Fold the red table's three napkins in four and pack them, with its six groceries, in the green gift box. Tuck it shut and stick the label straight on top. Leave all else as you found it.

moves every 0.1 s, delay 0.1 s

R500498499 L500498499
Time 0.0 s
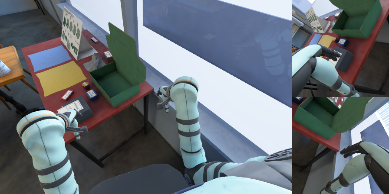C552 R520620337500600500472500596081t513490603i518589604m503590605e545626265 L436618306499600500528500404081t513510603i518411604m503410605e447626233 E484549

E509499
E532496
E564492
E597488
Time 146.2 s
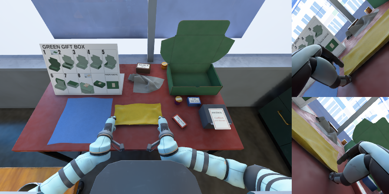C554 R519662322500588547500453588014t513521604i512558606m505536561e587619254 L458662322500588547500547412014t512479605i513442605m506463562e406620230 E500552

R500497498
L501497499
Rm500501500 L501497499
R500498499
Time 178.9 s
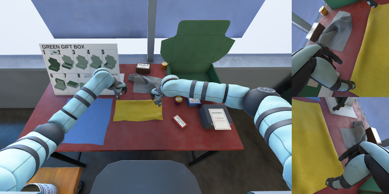C555 R513651348508599486444516582032t513509604i513570606m505537562e585582300 L466651360493599486445484418031t513491605i513431606m506463562e420606283 E500552

R489498484504484503500 L511498498504516498500
R489498486503484502500 L512498498504516497500
R489499486502484502500 L512499498503516497500
R488500487502484502500 L511499498502516498500
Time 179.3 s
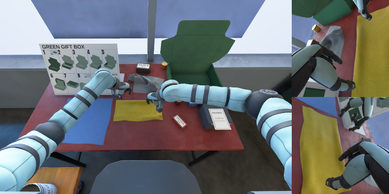C555 R508651341507600493425509566032t513509604i513570606m505537562e587583299 L471651359493600494426491434031t513491605i513431606m506463562e420606284 E500552

R487501488501483502500 L512500498501517498500
R487502489500483502500 L513502498501517498500
R487503489500484502500 L513503498501516498500
R485504489501484503500 L513504498501516498500
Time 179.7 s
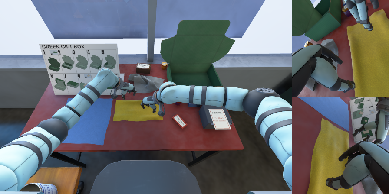C555 R503652337505600497412506548032t513509604i513570606m505537562e585582300 L475652359495600497413494452031t513491605i513431606m506463562e424604287 E500552

R484505489501483503500 L514505498501517498500
R484506489501483502500 L514506498501517498500
R483506490501483502500 L515506498501517498500
R484506491501484502500 L515506498501516498500
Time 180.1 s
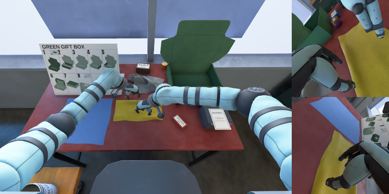C555 R496655332502600499402502521032t513509604i513570606m505537562e580583302 L482655359498600499402498478031t513491605i513431606m506463562e430602291 E500552

R487505492501487501500 L512505498501513499500
R491504494500490501500 L509503498501509499500
R495501496500495501500 L505500498500505500500
R498499498
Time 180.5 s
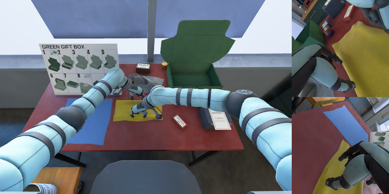C555 R490658329500600500400500501032t513509604i513570606m505537562e573586301 L488658359500600501400500498031t513491605i513431606m506463562e438598295 E500552

L500498499
hold
hold
R500500499 L500500498
R500502499 L501501497500499499500
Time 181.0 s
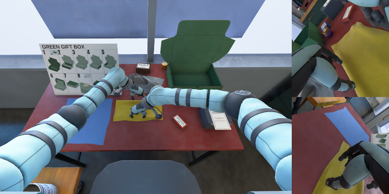C555 R489658329499600500400499500032t513509604i513570606m505537562e573587301 L488658359500600500400500500031t513491605i513431606m506463562e439597296 E500552

R500504499500500501500 L501503497
R500506499 L501505496501500499500
R500506500501500502500 L501506496501500498500
R500506500 L501506497
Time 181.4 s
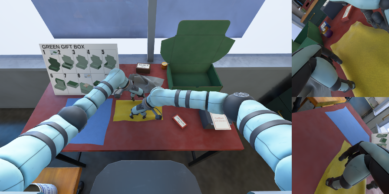C555 R489661329498600500400498500032t513509604i513570606m505537562e572589300 L489661358501600500400501499031t513491605i513431606m506463562e439598295 E500552

R500506499500500501500e496503499 L500505498
R500506499 L500505499
R500504499 L500504499
R500502499 L500503498
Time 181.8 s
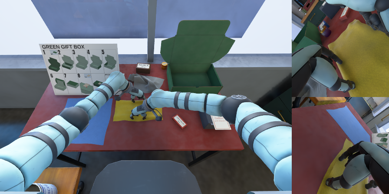C555 R489664329497600500400497500032t513509604i513570606m505537562e571590300 L489664358503600501400503499031t513491605i513431606m506463562e441598295 E500552

Li500499500
hold
Lt501499500
hold
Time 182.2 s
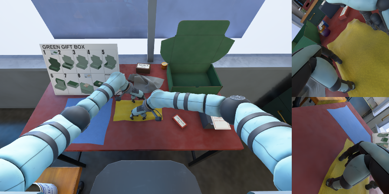C554 R489664330497600500400497500032t512509604i513570606m505537562e571591300 L489664358502600501400502499032t512492605i513431606m506463562e442598296 E500552

Rt501504501i500498500 Lt501497500i500502500
Rt501506501i500496500 Lt501495500i500504500
hold
Rt500504500i500495500 Li500505500
Ri500495500 Li500505500
R500502499i500494500 Li500506500
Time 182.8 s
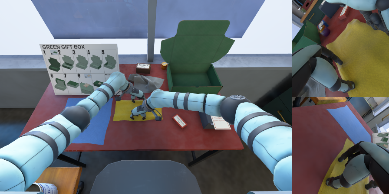C554 R489664330497600500400497500029t512510605i513566606m505537562e571590300 L489664358502600501400502499030t512491605i513434606m506463562e442598296 E500552

Rt500505500i500494500 L500501499t501500500i500506500
Ri500494500 Li500507500
Ri500494500 Li500507500
Ri500493500 Lt500499500i500507500
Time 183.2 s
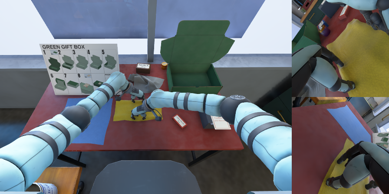C554 R489664330497600500400497500026t512510605i513560606m505537562e571590300 L489664358502600501400502499027t513491604i513440606m506463562e442598296 E500552

Ri500494500 Li500507499
Rt501505500i501493500 Li500507499
Rt501506500i501493500 Li501507500
Ri501493500
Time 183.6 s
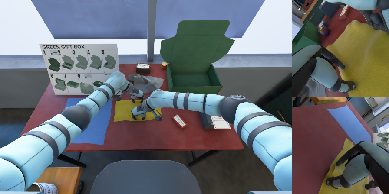C554 R489664330497600500400497500022t512510605i513552606m505537562e571590300 L489664358502600501400502499023t513492604i513449605m506463562e442598296 E500552

Rt501507499i501493499 Li501505500
Rt501507500i501493499 Li501507499
Rt501507500i501493499 Li501507499
Rt500507500
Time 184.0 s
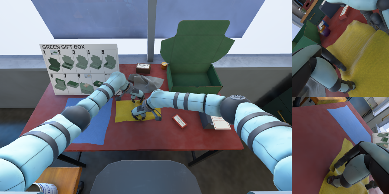C554 R489664330497600500400497500014t512514604i514545606m505537562e571590300 L489664358502600501400502499021t513492604i514454606m506463562e442598296 E500552

Rt500508500i500495499 Lt500496500
Rt500508499 Lt500492500i500504499
Rt501509499 Lt501488499i501507497m500500497
Rt501509499i500497499 Lt501486499i502509497
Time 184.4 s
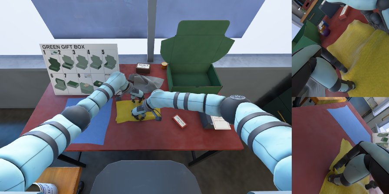C554 R489664330497600500400497500008t512518605i514540605m505537562e571590300 L489664358502600501400502499017t513491604i514459605m506463562e442598296 E500552

Rt502512498i501494497m500500498 Lt501485498i502509496
Rt502512498i502492497m500500497 Lm500500497
Lt500490499
Rm500500497 Lm500500497
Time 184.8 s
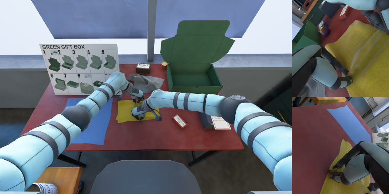C554 R489664330497600500400497500001t512523604i515537603m505537561e571591300 L489665358502600501400502499003t513481604i516467602m506463559e442598296 E500552

Rt502511497m500500497 Lt500491499m500500497
Lt500491499
Rm500500497 Lm500500498
Lt500491499m500500498
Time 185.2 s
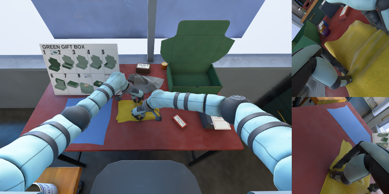C554 R489664330497600500400497500000t512524604i515538604m505537557e571591300 L489664358502600501400502499002t513480604i516466602m506463555e442598296 E500552

Rm500500498 Lt500491498
Rm500500498 Lm500499498
Rm500500498
hold
Rm500501499
Rm500501499
R500499499 L500499499
R499497499500500499500 L501496499
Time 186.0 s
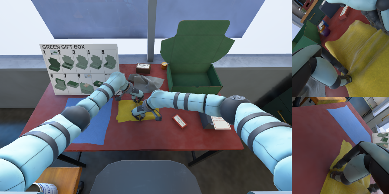C554 R489664330497600500400497500001t512524604i515538604m505538553e571591300 L489664358502600501400502499002t513479604i516466602m506462553e442598296 E500552

R498492499 L502492499500500500500
R497488499500500499500 L502488498500500501500
R498486498500500498500 L502485498
R498485498 L501484498500500501500
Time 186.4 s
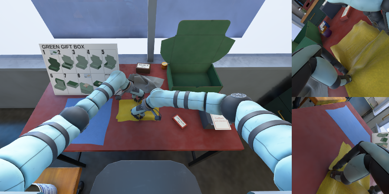C555 R488662329498600500400498500000t512525604i515537604m505538553e571588300 L490662358502600501400502499002t513478604i516466602m506462553e441599294 E500552

R498484498500500499500 L501483498500500501500
R499482499 L501482498
R500482499 L501481498
R500481498 L501480498
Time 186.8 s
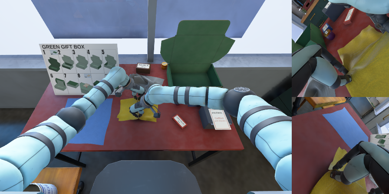C555 R488655329500600500400500500000t512525604i515537604m505538553e572584303 L490655358500600501400500499002t513478604i516466602m506462553e438599294 E500552

R499479498 L500479498
R499478498 L500478497
R500477497 L500477497
R500476497 L500476498
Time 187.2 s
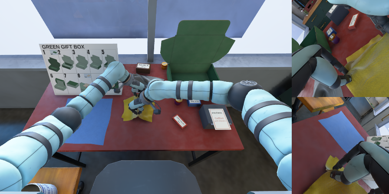C555 R487647329500600500400500500000t512525604i515537604m505538553e574579305 L491646357500600501400500499002t513478604i516466602m506462553e434598294 E500552

R499474497 L501475497
R500473497 L500474497
R500473497 L500472496
R500472497 L501472496
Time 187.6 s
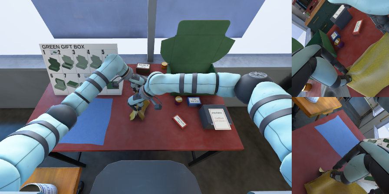C555 R487636328500600500400500500000t512525604i515537604m505538553e577572307 L491636356500600501400500499002t513478604i516466602m506462553e431596296 E500552

R500476498 L500477497
R500483498 L500482498
R500491498 L500490498
hold
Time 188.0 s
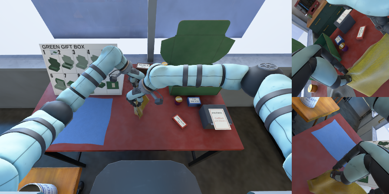C555 R487626328500600500400500500000t512525604i515537604m505538553e578566309 L491626355500600501400500499002t513478604i516466602m506462553e428593297 E500552

R500498499 L500499499
hold
hold
hold
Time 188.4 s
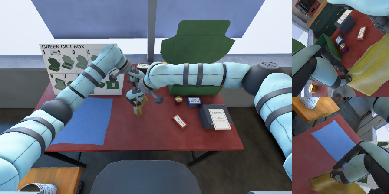C555 R487626327500600500400500500000t512525604i515537604m505538553e578565309 L491626355500600501400500499002t513478604i516466602m506462553e428593298 E500552

hold
hold
R501499498 L501498498
R506499494e506497499 L507498494
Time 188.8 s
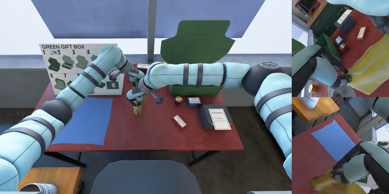C555 R487626327500600500400500500000t512525604i515537604m505538553e578565309 L491626355500600501400500499002t513478604i516466602m506462553e428593298 E500552

R513499488 L514499489
R520499482 L521499483
R523500479 L525499479
R522501480 L524500479
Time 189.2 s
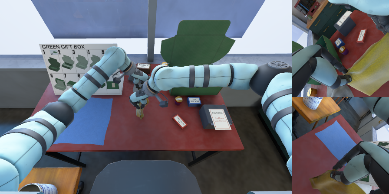C555 R493626323500600500400500500000t512525604i515537604m505538553e584564307 L497626351500600501400500499002t513478604i516466602m506462553e430595296 E500552

R519501482 L520501483
R514502486 L515502486
R510503490 L510503489
R505504493 L505504494
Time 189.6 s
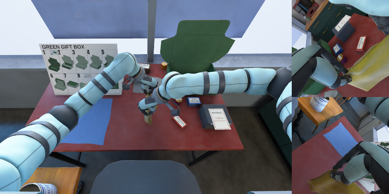C555 R500627317500600500400500500000t512525604i515537604m505538553e592564303 L505627345500600501400500499002t513478604i516466602m506462553e432597295 E500552

R502506496 L502505497
R499510498 L499509498
R496513499 L496513499
R494514499500500499500 L494514499500500499500
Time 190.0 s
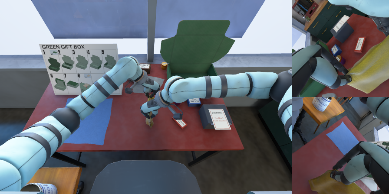C555 R502630314500600500400500500000t512525604i515537604m505538553e594566302 L507630342500600501400500499002t513478604i516466602m506462553e433599294 E500552

R492513499500500498500 L493513499500500498500
R489511499500500497500 L489512499500500497500
R486510498501500496500 L485511499500500496500
R483510498501500495500 L482510499500500496500
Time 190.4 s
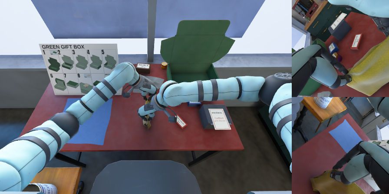C555 R499637314503600499400503500000t512525604i515537603m505538553e589570303 L504637342503600500400503499002t513478604i516466602m506462553e431602291 E500552

R481510499500500495500 L481510499501500496500
R482511499500500496500 L482510498500500495500
R483511499500500496500 L483511499500500496500
R484510499501500496500 L484511499500500496500
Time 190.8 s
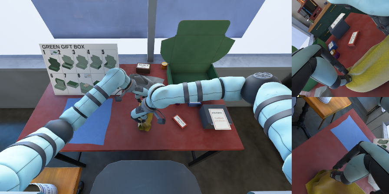C555 R492642314510600500400510500000t512525604i515537603m505538553e579573306 L496642342510599500401510499002t513478604i516466602m506462553e427606286 E500552

R485510499501500496500 L485511499500500496500
R485511499500500496500 L485511499500500496500
R485511499500500495500 L485512499500500496500
R485511498501500495500 L485511499501500495500
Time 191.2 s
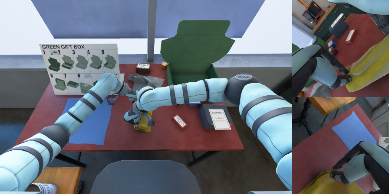C555 R485648314516599500401516499000t512525604i515537603m505538553e569575308 L490647342516599500401516499002t513478604i516466602m506462553e423608282 E500552

R486511498501500496500 L486511499501500495500
R486511499500500496500 L486511499500500496500
R485511499500500496500 L486511499500500496500
R485511499501500496500 L485511499500500496500
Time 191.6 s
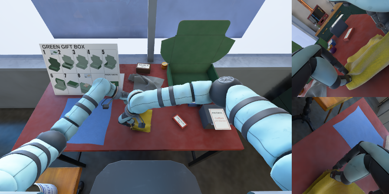C555 R479653314524597500403524499000t512525604i515537603m505538553e558578307 L483653342524597500403524499002t513478604i516466602m506462553e421611278 E500552

R485510499501500495500 L485511499500500496500
R485510499500500495500 L485511499500500495500
R486510499500500496500 L486510498500500495500
R489508498501500497500 L489507499501500497500
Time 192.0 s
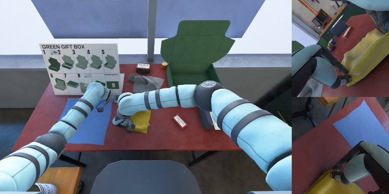C555 R472658314531595500405531499000t512525604i515537603m505538553e546580305 L477659342531595500405531499002t513478604i516466602m506462553e421612276 E500552

R492505498501500498500 L492505499501500498500
L496502499
R500499499
hold
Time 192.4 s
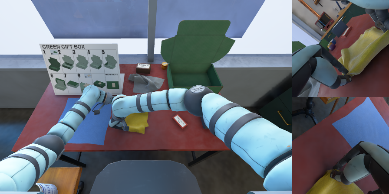C555 R468661314534594500406534499000t512525604i515537604m505538553e540582303 L473661342535594501406535500002t513478604i516466602m506462553e420612276 E500552

hold
hold
Li501505498
Rt501507499i500499499m500499502 Lt500494499i500498500m500501502
R500498499t501500500i499512502m500498506 Lt500499500i498486503m500502506
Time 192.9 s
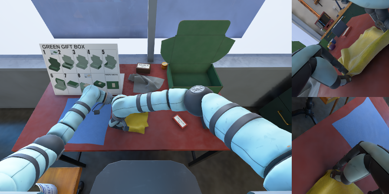C555 R468661314534594500406534499000t512525604i515537604m505538553e540582303 L473661342534594501406534500002t513478604i516466602m506462553e420612276 E500552

Rt501496500i498522502m500500507 Lt500501500i497478503m500501506
Rt501494500i498521501m500501506 Lt500503501i498477502m500500505
Ri498514500m500500504 Li499485501m500500505
Ri499505500m500499503
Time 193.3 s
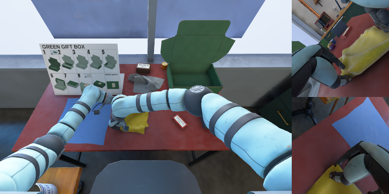C555 R468661314534594500406534499013t513522604i513556605m505537560e540582303 L473661342534594501406534500012t513479604i513445605m506463559e420612276 E500552

Rm500499502 Li500498500m500500502
Lm499500501
L500498499
R501498499 L500497499
R501497499 L500497499
R500497499 L500497499
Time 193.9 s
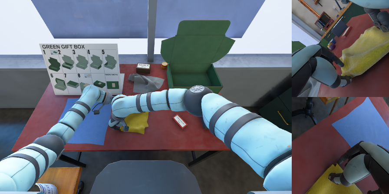C555 R468661314534594500406534499016t513520604i512559605m505536562e540582303 L473661342534594501406534500015t513480605i513441605m505464562e420612276 E500552

R500497499 L500497499
hold
L500498499
R501498499 L500498499
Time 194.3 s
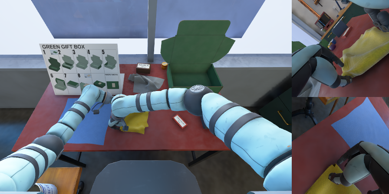C555 R468661314534594500406534499016t513520604i512559605m505536562e540582303 L472661342534594501406534500015t513480605i513441605m505464562e420612276 E500552

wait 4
L501498498
hold
hold
hold
R502487498500500502500 L501489500499499502500
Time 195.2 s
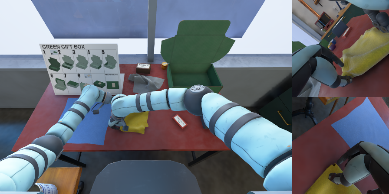C555 R468661314534594500406534499016t513520604i512559605m505536562e540582303 L472661342534594501406534500015t513480605i513441605m505464562e419612275 E500552

R502477498500500504500 L501478501499498504500
R503474498501500506500 L499471503499496506500
R504476497501500507500 L497468504498493507500
R506483497501500506500 L495469505498489506500
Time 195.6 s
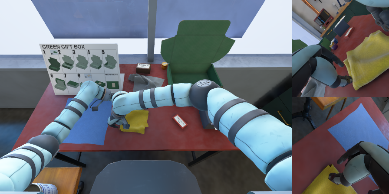C555 R468653314529596501404529500016t513520604i512559605m505536562e545578306 L472653343529596501404529496015t513480605i513441605m505464562e416610276 E500552

R507490497502500504500 L492472506498486504500
R509493497503500504500 L488475506498485503500
R511494497503499504500 L485477506499485504500
R513495497502499504500e518497502 L484479507499485504500
